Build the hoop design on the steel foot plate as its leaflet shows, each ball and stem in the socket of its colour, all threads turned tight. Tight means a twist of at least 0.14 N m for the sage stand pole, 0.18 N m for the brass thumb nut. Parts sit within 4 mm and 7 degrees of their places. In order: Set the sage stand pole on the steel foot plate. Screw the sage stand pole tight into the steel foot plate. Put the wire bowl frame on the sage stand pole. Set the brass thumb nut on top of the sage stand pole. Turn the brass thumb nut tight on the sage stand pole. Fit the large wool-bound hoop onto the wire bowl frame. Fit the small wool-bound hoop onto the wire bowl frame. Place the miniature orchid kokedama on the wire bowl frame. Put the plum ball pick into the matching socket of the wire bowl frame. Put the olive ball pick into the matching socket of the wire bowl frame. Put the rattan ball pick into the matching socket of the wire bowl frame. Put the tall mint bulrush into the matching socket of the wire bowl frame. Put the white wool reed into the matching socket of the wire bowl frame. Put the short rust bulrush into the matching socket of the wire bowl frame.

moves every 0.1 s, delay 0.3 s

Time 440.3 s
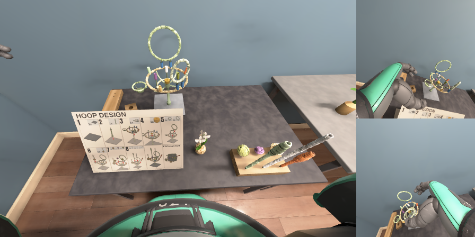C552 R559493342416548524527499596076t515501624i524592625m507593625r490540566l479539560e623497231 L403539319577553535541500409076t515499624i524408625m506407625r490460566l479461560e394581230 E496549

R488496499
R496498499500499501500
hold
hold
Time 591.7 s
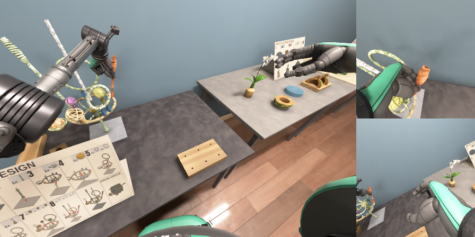C546 R582541341416553515518500598053t515513624i524581625m507581625r490540566l479539559e610585260 L421579401517596524589496455000t516460625i523440626m506452623r490457556l478458551e435541292 E490542

hold
Lt501490496
Lt501488495i499511496m500502499
L500501500t502484494i498513495m500504498
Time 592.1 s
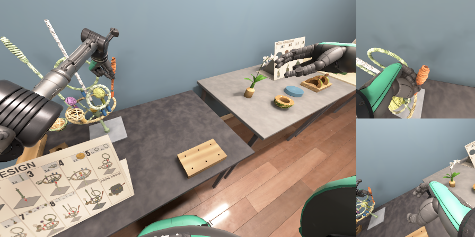C546 R582541341416553515518500598053t515513624i524581625m507581625r490540566l479539559e610585260 L420581400517595525589496455000t516460625i523441626m506452623r490457556l478458551e434543292 E490542

L500501499t502482493i498514495m500505497
L501500499t502485494i497512495m500504498
L501500498t502483493i497513495
Lt502481492i496515494m499505497
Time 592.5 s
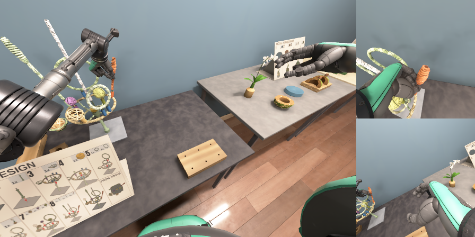C546 R582541341417553515518500598053t515513624i524581625m507581625r490540566l479539559e610585260 L420581400517595524589496455000t516459624i524441626m506453623r490457556l478458551e434543292 E490542

L501501498t501488496i498511496m500502499
Lt501491497i498510497m500501500
L501501498t502488496i498511496m500501499
Lt502485494i497512495m500503498
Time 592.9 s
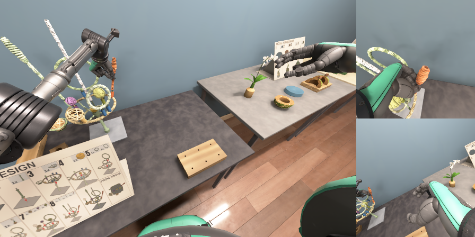C546 R582541341416553515518500598053t515513624i524581625m507581625r490540566l479539559e610585260 L421581400517595525589496455000t516458624i524441626m505453622r490457556l478458551e433544291 E490542

Lt502482493i497513495m500504498
Lt502480491i497514494m500505497
Lt502480491i497515494m499505497
Lt502479491m499506497
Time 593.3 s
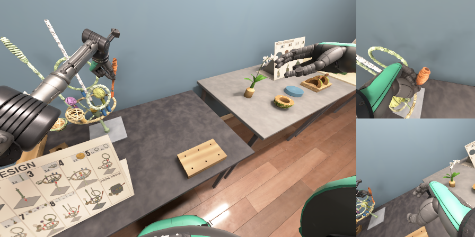C546 R582541341416553515518500598053t515513624i524581625m507581625r490540566l479539559e610585260 L421581399517595525589496455000t516459624i524441625m506453622r490457556l478458551e431545291 E490542

hold
L501500499
hold
L501500499
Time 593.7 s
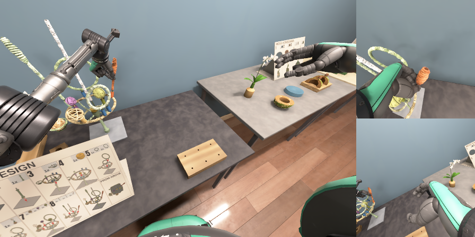C546 R582541341416553515518500598053t515513624i524581625m507581625r490540566l479539559e610585260 L421581399517595525589496455000t516458624i524441625m506454622r490457556l478458551e431545291 E490542

L501500498t501482493m498504498
L501500498t501484494i498513495m499503498
L501500499t500491497i498510497m499500500
Lt501489496i498511496m500501499
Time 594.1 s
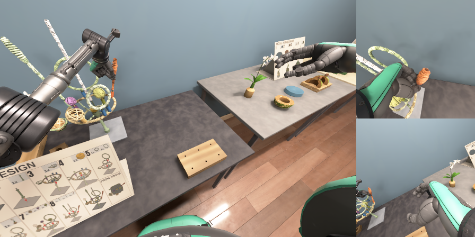C546 R582541341416553515518500598053t515513624i524581625m507581625r490540566l479539559e610585260 L422581399517595524589496455000t516458624i524441625m507454622r490457556l478458551e431545291 E490542

Lt501492497i498509497m500499500
hold
hold
L499500500
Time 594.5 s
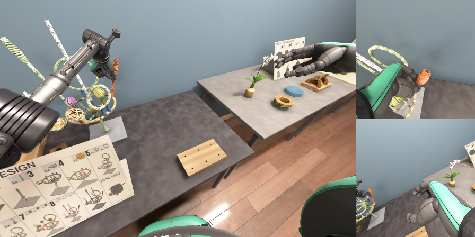C546 R582541341417553515518500598053t515513624i524581625m507581625r490540566l479539559e610585260 L422581399517595524589496455000t516459624i524441626m506453623r490457556l478458551e431546290 E490542

L498500501
L497500502
L497500502
L498500502
L498500502
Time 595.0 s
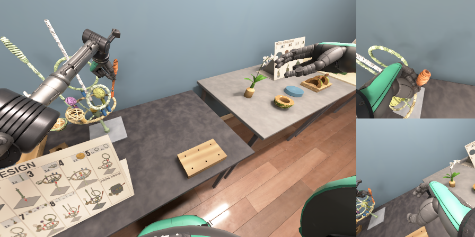C546 R582541341417553515518500598053t515513624i524581625m507581625r490540566l479539559e610585260 L422581399517595524589496455000t515459624i525441626m506453623r490457556l478458551e431546291 E490542

L498500502
L498500501
hold
L499499500
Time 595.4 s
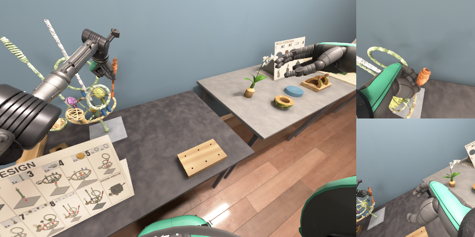C546 R582541341417553515518500598053t515513624i524581625m507581625r490540566l479539559e610585260 L421581400517595524589496455000t515460624i525441626m506453623r490457556l478458551e433544291 E490542

hold
hold
Lt502493498i498507498
Lt501498499i499502499
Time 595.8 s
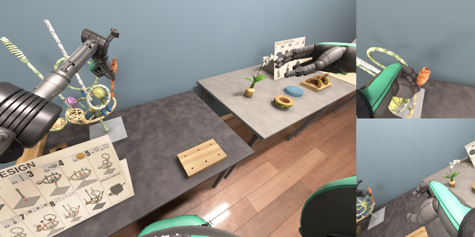C546 R582541341417553515518500598053t515513624i524581625m507581625r490540566l479539559e610585260 L420581400517595524589496455000t515460624i525441626m506453623r490457556l478458551e433543291 E490542

Lt500501500i500499500m500499500
Lt500501500m500498500
Lt500502500i500499500m500497500
Lt500502500i500498500m500497501
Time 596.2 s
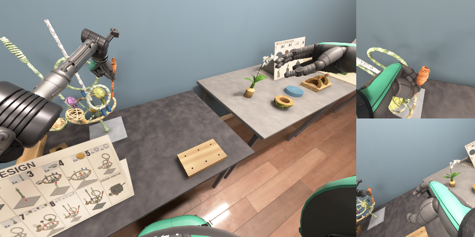C546 R582541341417553515518500598053t515513624i524581625m507581625r490540566l479539559e610585260 L420581400517595524589496455000t515460624i524440626m506453623r490457556l478458551e433543291 E490542

Lt500506500i500495500m500492501r500501502l500501501
Lt500512500i499490500m500485502r500503503
Lt500512500m500483502r500500505l501502505
Li499496500r500501504l501501504
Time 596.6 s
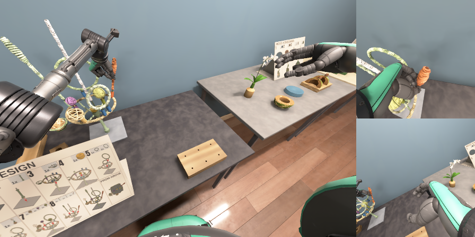C546 R582541341417553515518500598053t515513624i524581625m507581625r490540566l479539559e610585260 L420581400517595524589496455003t515463624i525438626m506450623r490457556l478458551e433543291 E490542

Li500500499m500494501r500500507
Lr500501505l501501503
Lm500499500r500500504
Lr500500502l500501503
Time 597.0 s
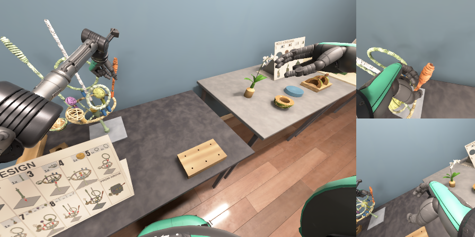C546 R582541341417553515518500598053t515513624i524581625m507581625r490540566l479539559e610585260 L420581400517595524589496455028t515474624i524429626m506433625r490459560l479460555e433543291 E490542

hold
hold
L500499499
hold
L499499499
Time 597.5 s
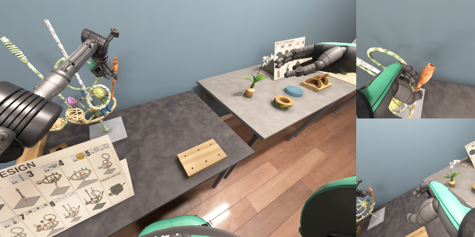C546 R582541341417553515518500598053t515513624i524581625m507581625r490540566l479539559e610585260 L420581400517595524589496455030t515476624i524431625m506431625r490460566l479461559e433543291 E490542

hold
L499499499
hold
L499498499
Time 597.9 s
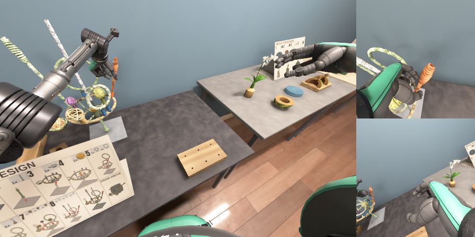C546 R582541341417553515518500598053t515513624i524581625m507581625r490540566l479539559e610585260 L420581400517595524589496455030t515476624i524431625m506431625r490460566l479461559e433543291 E490542

L498493496
L495487492
L491479485
L488474478501499500500
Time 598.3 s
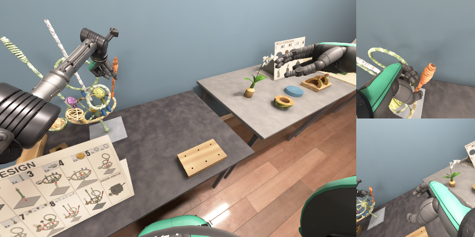C546 R582541341417553515518500598053t515513624i524581625m507581625r490540566l479539559e610585260 L420580400517595524589496455030t515476624i524431625m506431625r490460566l479461559e432544291 E490542

L485474467503494500500
L484479456506489499500
L483481449507486499500e456519468
L482483447507486499500
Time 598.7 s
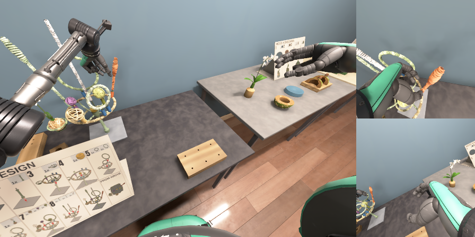C546 R582541340416553515518500598053t515513624i524581625m507581625r490540566l479539559e610585260 L417572394516595526589497455030t515476624i524430625m506431625r490460566l479461559e423547287 E490542

L482486447507486499500
L482489447506486499500
L482492447506486500500
L482495447506487500500
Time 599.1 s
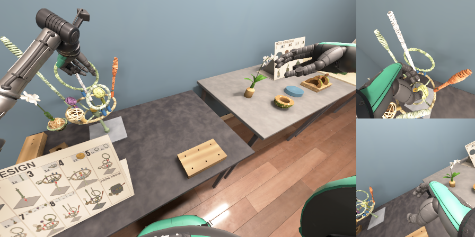C546 R582541340416553515518500598053t515513624i524581625m507581625r490540566l479539559e610585260 L410564374511592538596500472030t515476624i524430625m506431625r490460566l479461559e405555275 E490542

L482499446506487499500e475504459
L482504446506487499500e476501456
L483514450506488499500e479501453
L485527456505488499500e482501452
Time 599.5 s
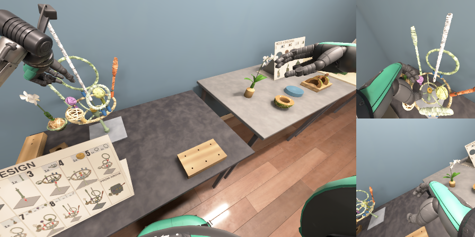C546 R582541340416553515518500598053t515513624i524581625m507581625r490540566l479539559e610585260 L402560352502587549600502492030t515476624i524430625m506431625r490460566l479461559e393560260 E490542

L489539468504490500500
L493549480503492500500
L497553491502494499500
L499552497501496499500
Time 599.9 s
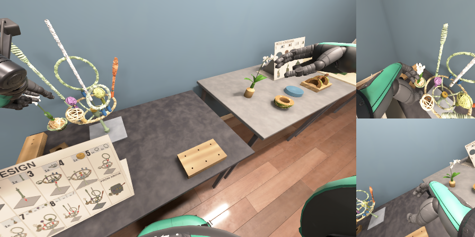C546 R582541341416553515518500598053t515513624i524581625m507581625r490540566l479539559e610585260 L395565331494582557600501510030t515476624i524430625m506431625r490460566l479461559e384561240 E490542

L499547501501497500500
L498540503e505510498
L496533505500499500500e504508500
L495527507500499500500e504508502
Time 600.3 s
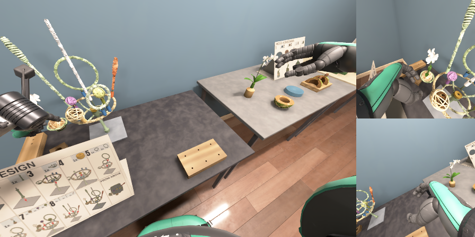C546 R582541340416553515518500598053t515513624i524581625m507581625r490540566l479539559e610585260 L393586326489579560598500518030t515476624i524430625m506431625r490460566l479461559e383564229 E490542

L496520508
L496512507
L497506504
L499502501
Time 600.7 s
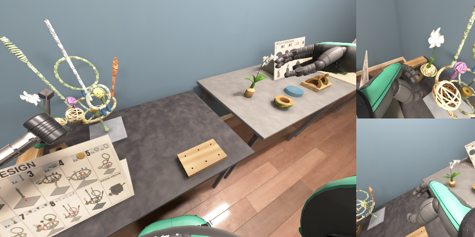C546 R582541341417553515518500598053t515513624i524581625m507581625r490540566l479539559e610585260 L391601328487579560598500520030t515476624i524430625m506431625r490460566l479461559e385568229 E490542

hold
hold
L498501502
L496503505501499500500
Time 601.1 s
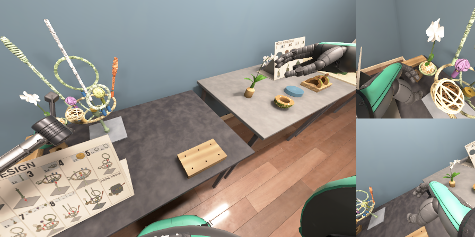C546 R582541340417553515518500598053t515513624i524581625m507581625r490540566l479539559e610585260 L390605330487579560598500520030t515476624i524430625m506431625r490460566l479461559e386570230 E490542

L496505506
L496505506
L496504506
L495504506
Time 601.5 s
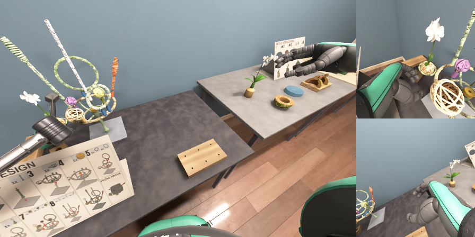C546 R582541340417553515518500598053t515513624i524581625m507581625r490540566l479539559e610585260 L390606331487579560598500521030t515476624i524430625m506431625r490460566l479461559e386570230 E490542

L494503506
L494502506
L494500506
L494500505
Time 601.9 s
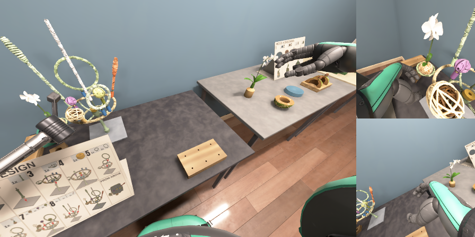C546 R582541340417553515518500598053t515513624i524581625m507581625r490540566l479539559e610585260 L388608334487578561598500521030t515476624i524430625m506431625r490460566l479461559e387572232 E490542

hold
hold
hold
hold
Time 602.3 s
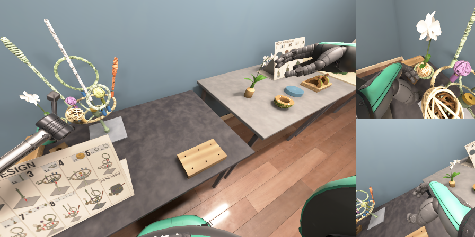C546 R582541340417553515518500598053t515513624i524581625m507581625r490540566l479539559e610585260 L385608336487578561598500521030t515476624i524430625m506431625r490460566l479461559e388572233 E490542

L499500501
L499501501
L499501501
L499501501i500499501
L499502501
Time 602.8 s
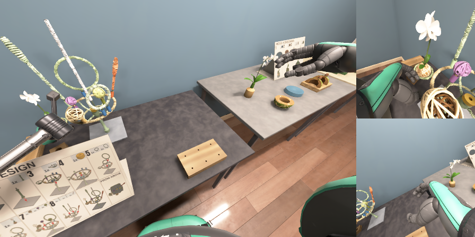C546 R582541340417553515518500598053t515513624i524581625m507581625r490540566l479539559e610585260 L385608337487578561598500521030t515476624i524431625m506431625r490460566l479461559e388572233 E490542

L499502501
hold
Li500497501
hold
Li500496501
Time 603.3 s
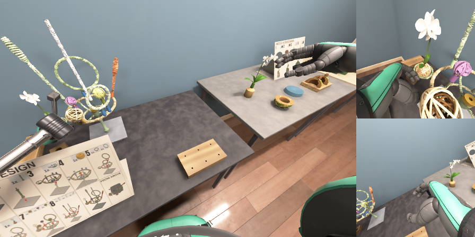C546 R582541340416553515518500598053t515513624i524581625m507581625r490540566l479539559e610585260 L384609337487578561598500521029t515476624i524433625m506431625r490460566l479461559e388572233 E490542

hold
hold
L503496495i500497500
L507490488
L512484481500500499500i500500499
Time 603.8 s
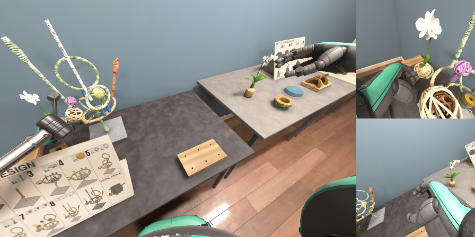C546 R582541340416553515518500598053t515513624i524581625m507581625r490540566l479539559e610585260 L384609337487578561598500521030t515476624i523431626m506431625r490460566l479461559e388572233 E490542

L515477477499501499500i500502499
L513465483497504496500i500502500e489479492
L509452493495507493500e488475497
L506444500495510492500
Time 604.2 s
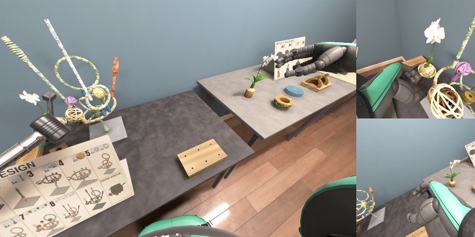C546 R582541340417553515518500598053t515513624i524581625m507581625r490540566l479539559e610585260 L388604331487578561598499521031t515476624i523429625m506431625r490460566l479461559e386570230 E490542

L505443502494511491500
L505443502494511490500
L505442501496512490500
L505443500497514490500
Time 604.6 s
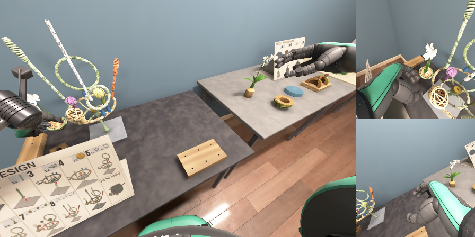C546 R582541341416553515518500598053t515513624i524581625m507581625r490540566l479539559e610585260 L393584328501582557599491511030t515476624i523431626m506431625r490460566l479461559e382561228 E490542

L505445499498516490500e498486511
L505451499500517490500e496480505
L504456498502517491500e495480499
L503462495504517492500
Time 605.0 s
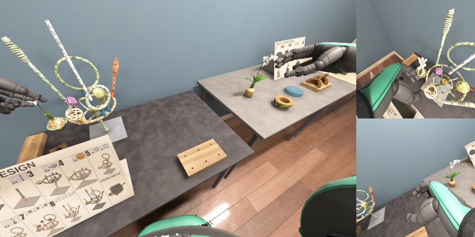C546 R582541341416553515518500598053t515513624i524581625m507581625r490540566l479539559e610585260 L396560328523584549597477494030t515476624i523431626m506431625r490460566l479461559e381556233 E490542

L502466493506517493500
L500471492507517493500
L498476491509516494500
L497483489511516496500
